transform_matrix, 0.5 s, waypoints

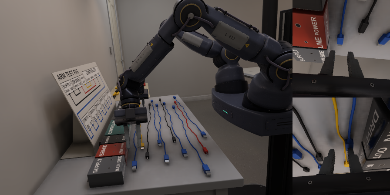R 549 -362 29, 1 -57 -82, 100 0 1, 26. L 564 240 70, -1 57 -82, -100 -2 0, 25. Base. Camera 505 812 371, 0 -97 -25, -99 2 -10
right matrix: 0.007 1.000 0.012 0.549 0.821 0.001 -0.570 -0.362 -0.570 0.014 -0.821 0.029; gripper: 0.026
left matrix: 0.013 -1.000 -0.010 0.564 -0.824 -0.016 0.567 0.240 -0.567 0.001 -0.824 0.070; gripper: 0.025
base: 0.000 0.000 0.000

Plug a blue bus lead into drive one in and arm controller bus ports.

right matrix: 0.001 1.000 0.003 0.557 0.823 0.001 -0.567 -0.358 -0.567 0.003 -0.823 0.039; gripper: 0.025
